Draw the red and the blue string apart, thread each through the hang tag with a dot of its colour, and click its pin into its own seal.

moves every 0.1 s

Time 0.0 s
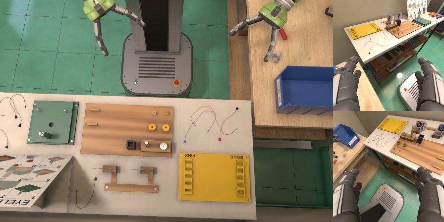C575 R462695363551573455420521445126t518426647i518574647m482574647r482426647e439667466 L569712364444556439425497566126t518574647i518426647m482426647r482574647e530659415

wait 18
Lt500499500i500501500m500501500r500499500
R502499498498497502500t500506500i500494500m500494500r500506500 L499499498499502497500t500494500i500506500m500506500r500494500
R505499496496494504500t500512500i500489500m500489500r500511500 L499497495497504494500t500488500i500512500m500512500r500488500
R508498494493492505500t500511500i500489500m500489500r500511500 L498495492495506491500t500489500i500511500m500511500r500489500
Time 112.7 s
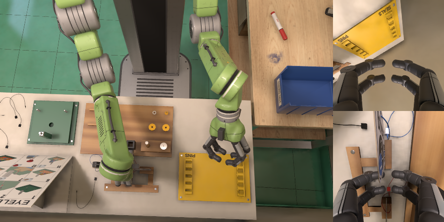C575 R460747262496600500503500600013t518485631i518514631m482514631r482486631e442699336 L540705266507571430583456465013t518514631i518486631m482486631r482514631e529702375

R498505501
hold
hold
hold
R499500501500499500500t500503500i500497500m500498500r500502500
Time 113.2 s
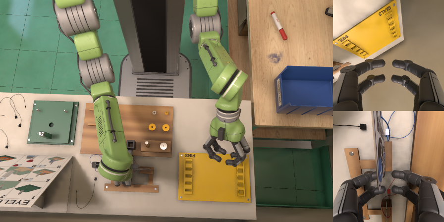C575 R459749262496600500503500600013t518485631i518514631m482514630r482486630e442700336 L540705266507571430583456465013t518514631i518486631m482486631r482514631e529702375

R499500501500498500500t500506500i500495500m500495500r500505500
Ri500495500
Rt500504500i500495500m500495501r500505501
Rt500504500i500495500m500496501r500504501
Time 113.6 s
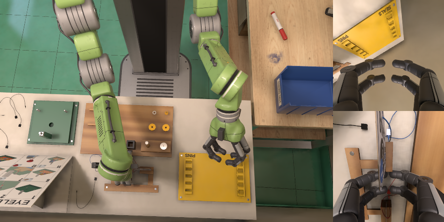C575 R459749262496600500502500600002t518491631i518509631m482509630r482491630e442700336 L540705266507571430583456465013t518514631i518486631m482486631r482514631e529702375

Rt500504500i500495500m500495500r500505500
Rt500500499i500499499m500499499r500501499
Rt500502498i500495497m500495498r500505498
Rt500505496i500491494m500492495r500508495
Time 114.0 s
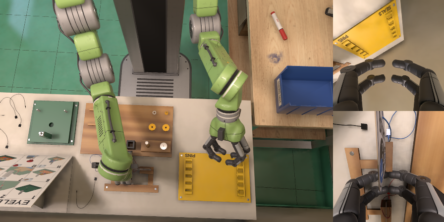C575 R459749262496600500502500600000t518493630i518506630m482506630r482494630e442700336 L540705266507571430583456465013t518514631i518486631m482486631r482514631e529702375

Rt500507496i500489493m500489494r500511494
hold
Ri500490494
hold
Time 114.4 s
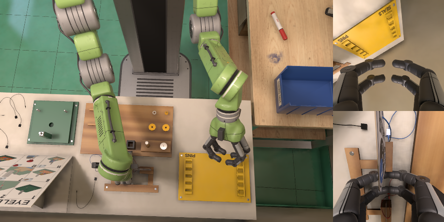C575 R459749262496600500502500600000t518494630i518505630m482505630r482494630e442700336 L540705266507571430583456465013t518514631i518486631m482486631r482514631e529702375

R501499502500502500500
R503497502500504500500
R503497502500503500500
R502499501
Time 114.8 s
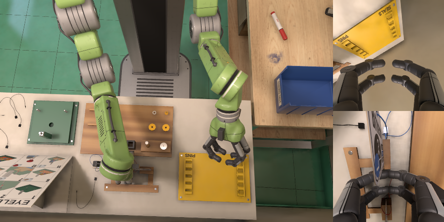C575 R460748263496600500505500600000t518494630i518505630m482505630r482494630e443700336 L540705266507571430583456465013t518514631i518486631m482486631r482514631e529702375

R502500501
R502499501
hold
hold
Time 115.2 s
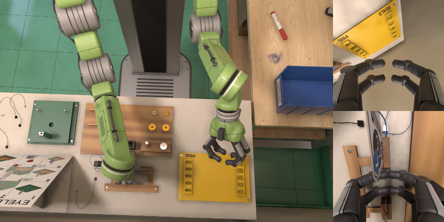C575 R461748263496600500505500600000t518494630i518505630m482505630r482494630e443699336 L540705266507571430583456465013t518514631i518486631m482486631r482514631e529702375

hold
hold
hold
hold
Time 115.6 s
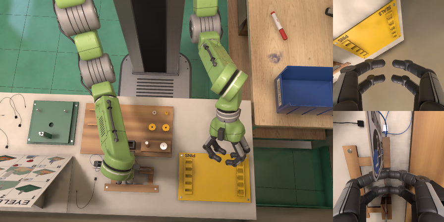C575 R461748263496600500505500600000t518494630i518505630m482505630r482494630e443699336 L540705266507571430583456465013t518514631i518486631m482486631r482514631e529702375

hold
hold
hold
hold
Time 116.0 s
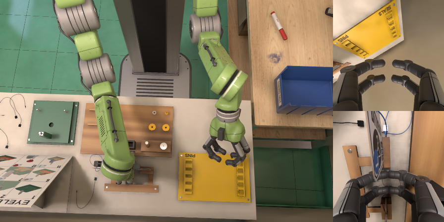C575 R461748263496600500505500600000t518494630i518505630m482505630r482494630e443699336 L540705266507571430583456465013t518514631i518486631m482486631r482514631e529702375

hold
hold
R500500502
R501500502
R502500502
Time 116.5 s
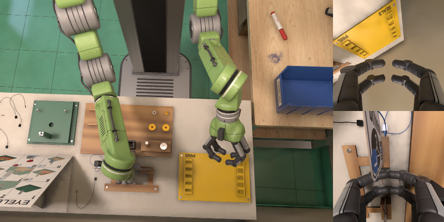C575 R461748263496600500506500600000t518494630i518505630m482505630r482494630e443700336 L540705266507571430583456465013t518514631i518486631m482486631r482514631e529702375

R502500501
hold
hold
hold
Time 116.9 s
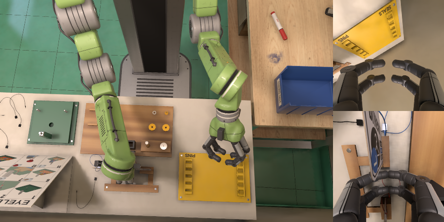C575 R461748263496600500506500600000t518494630i518505630m482505630r482494630e443700336 L540705266508571430583456465013t518514631i518486631m482486631r482514631e529702375

hold
hold
hold
hold
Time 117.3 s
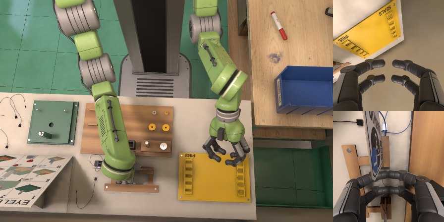C575 R461748263496600500506500600000t518494630i518505630m482505630r482494630e443700336 L540705266508571430583456465013t518514631i518486631m482486631r482514631e529702375

hold
hold
hold
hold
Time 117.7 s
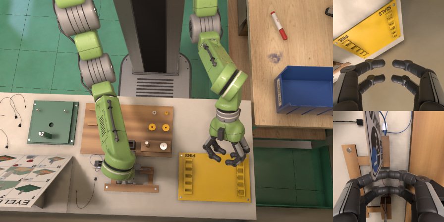C575 R461748263496600500506500600000t518494630i518505630m482505630r482494630e443700336 L540705266508571430583456465013t518514631i518486631m482486631r482514631e529702375

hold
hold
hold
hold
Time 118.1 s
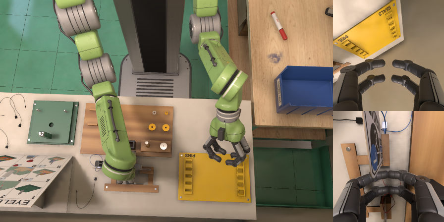C575 R462749263496600500505500600000t518494630i518505630m482505630r482494630e443700336 L540705266507571430583456465013t518514631i518486631m482486631r482514631e529702375

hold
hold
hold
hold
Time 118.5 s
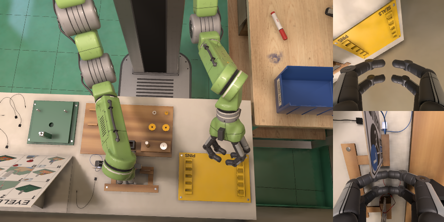C575 R462748263496600500505500600000t518494630i518505630m482505630r482494630e443700336 L540705266507571430583456465013t518514631i518486631m482486631r482514631e529702375

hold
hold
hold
R498499501t500505497i500492495m500492495r500508495
Rt500500499i500498498m500499498r500502498
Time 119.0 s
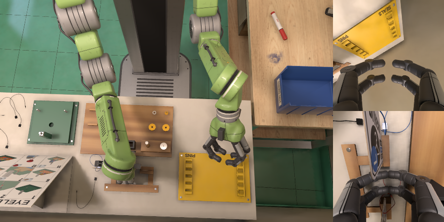C575 R461748263496600500506500600000t518494630i518505630m482505630r482494630e443700336 L540705266507571430583456465013t518514631i518486631m482486631r482514631e529702375

R498499501t500494500i500506500m500507500r500494500
Rt500492501i500509501m500509501r500492501
Rt500494501r500492501
hold
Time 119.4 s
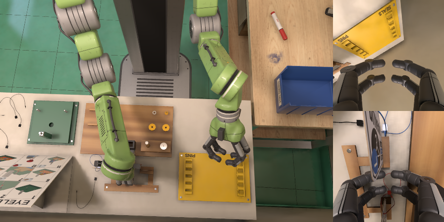C575 R461748263496600500505500600011t518486631i518513631m482513630r482487631e443700336 L540705266507571430583456465013t518514631i518486631m482486631r482514631e529702375

Rr500498500
hold
hold
hold
R503499501
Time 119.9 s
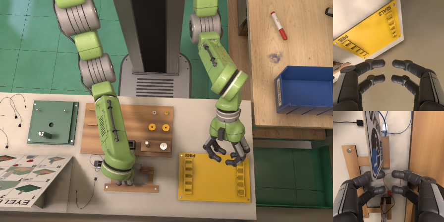C575 R461748263496600500505500600013t518486631i518514631m482514631r482486631e443700336 L540705266507571430583456465013t518514631i518486631m482486631r482514631e529702375

R506499501
R506500501
R504500501
R502500501
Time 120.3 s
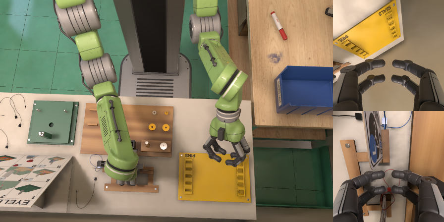C575 R463748263496600500506500600013t518486631i518514631m482514631r482486631e444699336 L540705266507571430583456465013t518514631i518486631m482486631r482514631e529702375

hold
hold
Rt500504500i500497500m500497500r500503500
Rt500506500i500495500m500495500r500505500
Ri500495500
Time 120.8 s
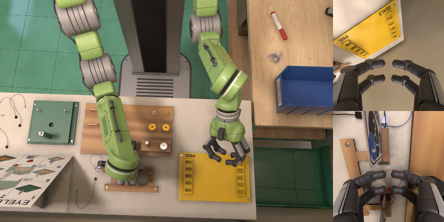C575 R464749263496600500505500600007t518489631i518512631m482512630r482488630e444699336 L540705266507571430583456465013t518514631i518486631m482486631r482514631e529702375

Rt500504500i500494500m500495500r500505500
Rt500503500i500494500m500495500r500505500
Rt500504500m500501500r500499500
Rt500500499i500498498m500497498r500503498
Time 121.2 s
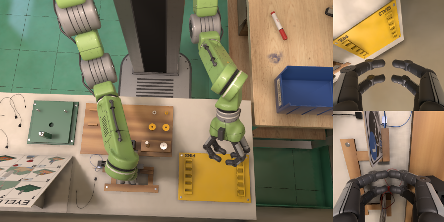C575 R464748263496600500505500600000t518493631i518507632m482509631r482490631e444699335 L540705266507571430583456465013t518514631i518486631m482486631r482514631e529702375

Rt500501497i500496496m500494496r500506496
Rt500503497i500494496m500492497r500508497
hold
hold
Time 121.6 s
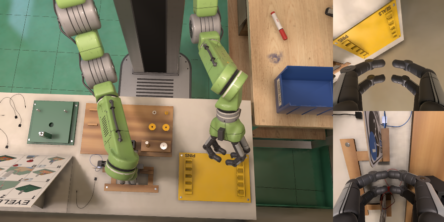C575 R464748263496600500505500600000t518493630i518505630m482509631r482490631e444699335 L540705266507571430583456465013t518514631i518486631m482486631r482514631e529702375

R497499501
R495499501
R493500501m500492496r500508496
R492500501t500504498i500494496m500491495r500509495
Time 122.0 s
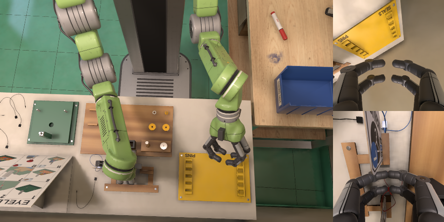C575 R462748263496600500505500600000t518494630i518505630m482509631r482490631e443699336 L540705266507571430583456465013t518514631i518486631m482486631r482514631e529702375

R491500501t500502499i500496498m500493497r500507497
R492500501i500497499m500495498r500505498
R495500501t500501500i500498499
Rm500495497
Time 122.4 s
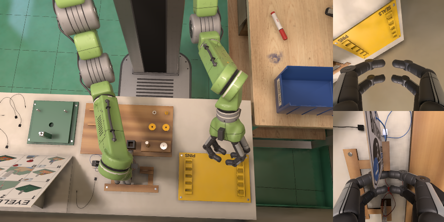C575 R459748263496600500505500600000t518493630i518506631m482509631r482490631e442700336 L540705266507571430583456465013t518514631i518486631m482486631r482514631e529702375

Rt500501499r500505497
Rt500501499
hold
R501499496500496500500
R502499491500492500500
R503498488500491499500
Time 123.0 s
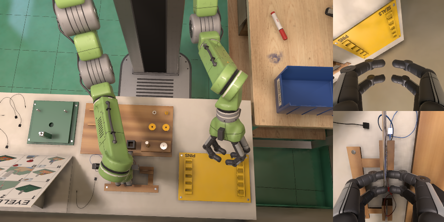C575 R460748261496600500500500600000t518493630i518506630m482509631r482490631e443699334 L540705266507571430583456465013t518514631i518486631m482486631r482514631e529702375

R503498489500492499500
R503498489499493500500
R503499490499494500500
R504499492500496499500
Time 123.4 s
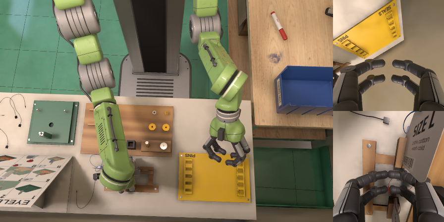C575 R461748256496600500489500599000t518493630i518506630m482509631r482490631e444696330 L540705266507571430583456465013t518514631i518486631m482486631r482514631e529702375

R504500495500497499500
R504500499t500501499
R504500502
R502499503
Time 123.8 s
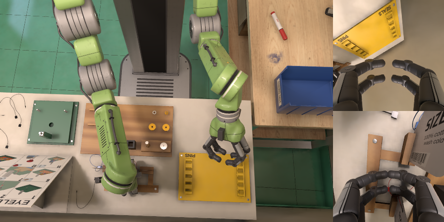C575 R463748254497600500486500599000t518493630i518506630m482509631r482490631e444695329 L540705266507571430583456465013t518514631i518486631m482486631r482514631e529702375

R500499503
R500499504
R499499504
R499499504
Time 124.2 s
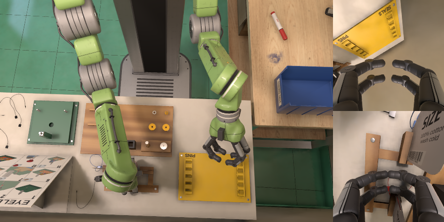C575 R463748255497600500486500599000t518493630i518506630m482509631r482490631e444695329 L540705266507571430583456465013t518514631i518486631m482486631r482514631e529702375

hold
hold
hold
hold
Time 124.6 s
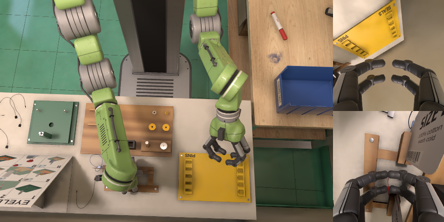C575 R463748256497600500486500599000t518493630i518506630m482509631r482490631e444695330 L540705266507571430583456465013t518514631i518486631m482486631r482514631e529702375

R497499501
R495499502
R494498504500502501500
R494498506500504502500
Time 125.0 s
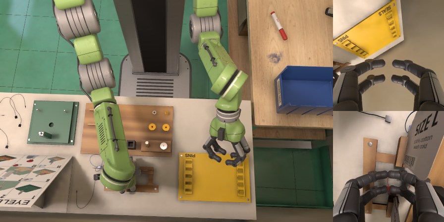C575 R462748256497600500487500599000t518493630i518506630m482509631r482490631e444696330 L540705266507571430583456465013t518514631i518486631m482486631r482514631e529702375

R495498508499507502500
R496498510499509503500
R496498512500508503500
R497498511500506503500
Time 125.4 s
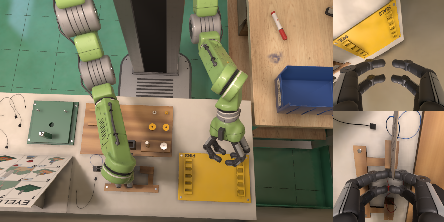C575 R460747260493600500498500600000t518493630i518506630m482509631r482490631e443698334 L540705266507571430583456465013t518514631i518486631m482486631r482514631e529702375

R498498507500504501500
hold
hold
hold
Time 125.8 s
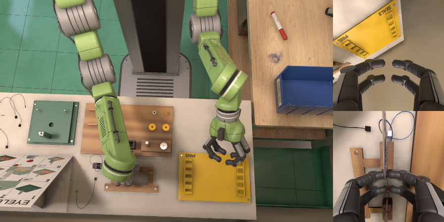C575 R459747262492600500502500600000t518493630i518506630m482509631r482490631e443698335 L540705266507571430583456465013t518514631i518486631m482486631r482514631e529702375

R499496501500500504500 L493501500501503500500t500495500i500505500m500505500r500495500
R498491502500500508500 L485502498502507500500
R498487502 L476503497503512500500t500496500i500505500m500505500r500495500
R497485502 L470505495504516500500t500497500i500505500m500505500r500495500
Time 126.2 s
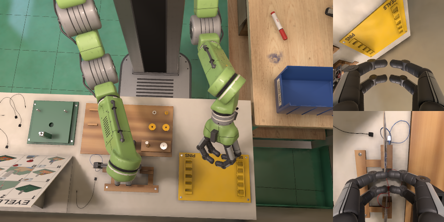C575 R459743262485599500502500600000t518493630i518506630m482509631r482490631e445697334 L532707265499573432577458453003t518509631i518491631m482491631r482509631e529701373

R497482502499500499500 L467506495505517500500t500497500i500505500m500505500r500495500
R498479502498500497500 L465505494506517500500t500496500i500505500m500505500r500496500
R499477502497500496500 L465505494505518500500t500498500i500501500m500501500r500499500
R499478502497501495500 L465505494504518501500t500498498i500504497m500505497r500495497
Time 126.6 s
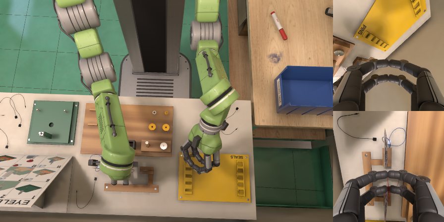C575 R458734262489599496502504600000t518493630i518506630m482509631r482490631e444696335 L517710262482578441562462431000t518507631i518493631m482493632r482507631e528700367

R499480502497501495500 L466506495504518501500t500498498i500505497r500495497
R499482502498500496500 L466506495504519502500
R499484502498500496500 L465506494503519502500i500504498
R499486502498500496500 L465506494503518502500
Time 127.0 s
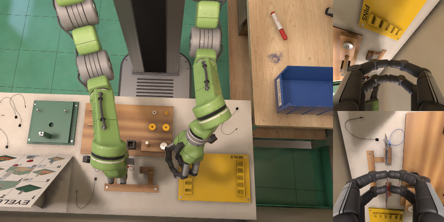C575 R458727263496600492503508600000t518493630i518506630m482509631r482490631e442694336 L501713260466581452541467415000t518507630i518495630m482494631r482506631e527698359

R499486501497500496500 L466506494502518502500
R499487501498500496500 L466505494502518502500t500499499i500503498m500504498r500496498
R500492502499500498500 L466505494501518503500
L466506494501518504500m500503498
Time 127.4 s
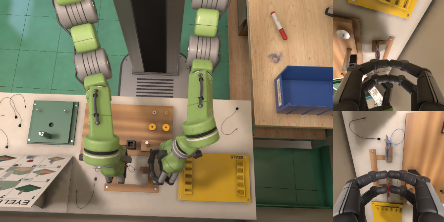C575 R458723263500599490503510599000t518493630i518506630m482509631r482490631e441693337 L486716258452581466517471406000t518507630i518495630m482494631r482506631e525696350

R500499501 L468506494501517504500
L470505495500515503500r500497498
L477503496500512502500
L485502498500508502500
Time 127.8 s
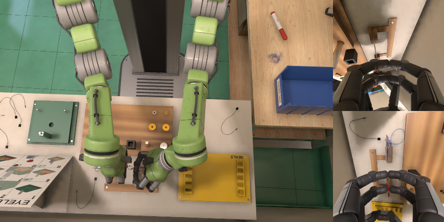C575 R458723263500599490503510599000t518493630i518506630m482509631r482490631e441693337 L474718255443579478498472404000t518507630i518495630m482494631r482506631e522694342

Rt500502499 L493501500500504501500
Li500502499
hold
L500499501t500499499
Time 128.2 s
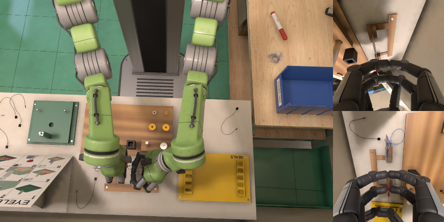C575 R458723263500599490503510599000t518493630i518506630m482509631r482490631e441693337 L473718256442579480496472404000t518507630i518495630m482494631r482506631e522693341

Lm500502498
Lr500498498
hold
hold
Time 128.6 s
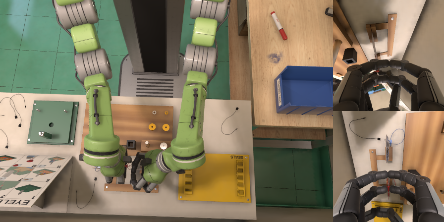C575 R458723263500599490503510599000t518493630i518506630m482509631r482490631e441693337 L473718255442579479496472404000t518508630i518495630m482494630r482506630e522693341

Rt500501499
hold
hold
hold
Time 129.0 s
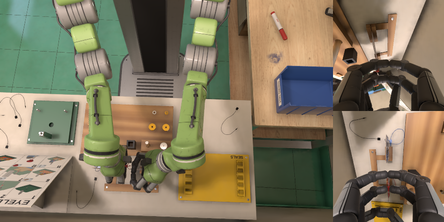C575 R458723263500599490503510599000t518493630i518506630m482509631r482490631e441693337 L473718255442579479496472404000t518508630i518495630m482494630r482506630e522693341

hold
hold
hold
hold
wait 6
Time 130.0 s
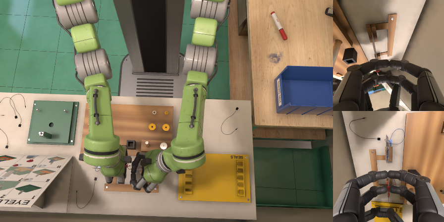C575 R458723263500599490503510599000t518493630i518506630m482509631r482490631e441693337 L473718255442579479496472404000t518508630i518495630m482494630r482506630e522693341

R500498501 L495499504498500500500
L491499507497500500500
R500498501 L490501507497500500500
R499498501 L492503505m500502499
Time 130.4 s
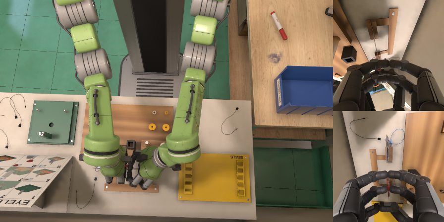C575 R458722263500599490503510599000t518493630i518506630m482509631r482490631e441693337 L470719257442578477497469405000t518508630i518495630m482494630r482506630e521695343

R499497501 L496504503499500500500
L499504501
L500504500r500498499
L500503500
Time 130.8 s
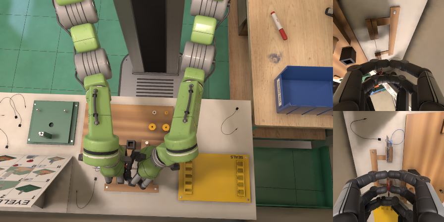C575 R458722263500599490503510599000t518493630i518506630m482509631r482490631e441693337 L469721257442578476497469405000t518508630i518495630m482494630r482506630e521696344

L500502501
L499502501
L499502501
L500502500
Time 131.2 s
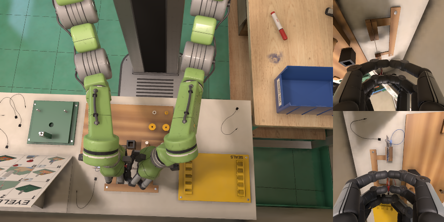C575 R458722263500599490503510599000t518493630i518506630m482509631r482490631e441693337 L469722257442578476497468405000t518508630i518495630m482494630r482506630e521696344

L500502500
L500502501
hold
hold
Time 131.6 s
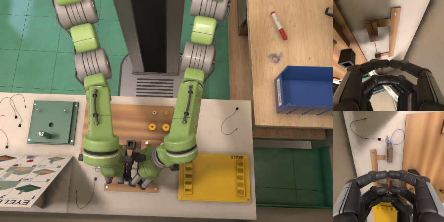C575 R458722263500599490503510599000t518493630i518506630m482509631r482490631e441693337 L469723257442578476497468405000t518508630i518495630m482494630r482506630e521696344

L500499501
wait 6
Rt500502500i500497499 Lm500501499
hold
Rt500502499
Lm500502499
hold
hold
Rt500501499i500498498
hold
hold
hold
L500500501i500503499
hold
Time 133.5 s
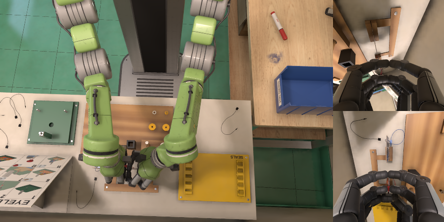C575 R458722263500599490503510599000t518493630i518506630m482509631r482490631e441693337 L469723257442578476497468405000t518508630i518495630m482493630r482506630e521696344

L500500501
Lt500498499
Lm500503499
hold
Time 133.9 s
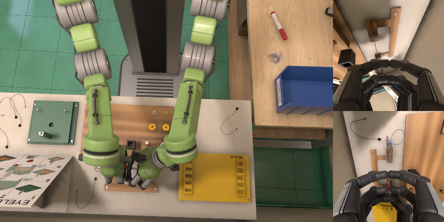C575 R458722263500599490503510599000t518493630i518506630m482509631r482490631e441693337 L469723257442578476497468405000t518508630i518495631m482493630r482506630e521696344

L500498502i500502498
L502496502
L503494501
L505494501
